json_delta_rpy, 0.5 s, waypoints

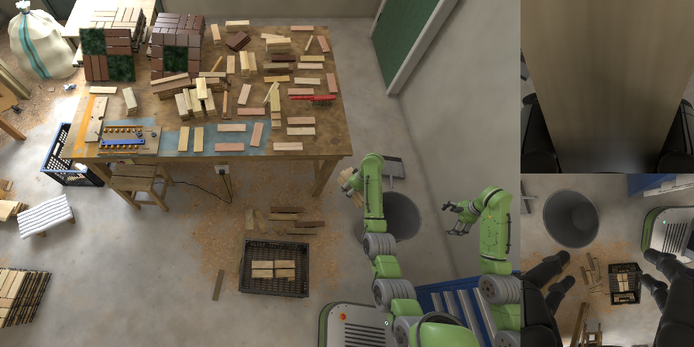R 559 -148 932, 0 0 -100, -100 0 0, 90, tips 18 -53 147, 18 53 147, -18 53 147, -18 -53 147. L 659 263 899, 0 0 -100, -58 81 0, 43, tips 19 29 145, 18 -30 146, -18 -31 146, -18 29 146. Base. Camera 87 640 2091, 45 5 -89, 13 -99 2

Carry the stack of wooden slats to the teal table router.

{"right": {"position": {"x": 0.6, "y": 0.7, "z": 0.3}, "rotation": {"roll": 0.0, "pitch": -0.2, "yaw": -0.2}, "thumb": {"thumb_x": 0.0, "thumb_y": -1.1, "thumb_z": -0.2}, "index": {"index_x": 0.0, "index_y": 1.7, "index_z": -0.2}, "middle": {"middle_x": 0.0, "middle_y": 1.7, "middle_z": -0.2}, "ring": {"ring_x": 0.0, "ring_y": -1.7, "ring_z": -0.2}}, "left": {"position": {"x": 0.8, "y": 0.5, "z": 2.0}, "rotation": {"roll": -0.1, "pitch": 0.1, "yaw": -0.1}, "grip": 0.23, "thumb": {"thumb_x": -0.1, "thumb_y": -27.7, "thumb_z": -11.7}, "index": {"index_x": 2.0, "index_y": 37.0, "index_z": -14.0}, "middle": {"middle_x": 2.0, "middle_y": 38.0, "middle_z": -16.0}, "ring": {"ring_x": 2.0, "ring_y": -36.0, "ring_z": -15.0}}, "base": {"forward": -7.4, "left": 20.5, "turn_left": -0.3}}
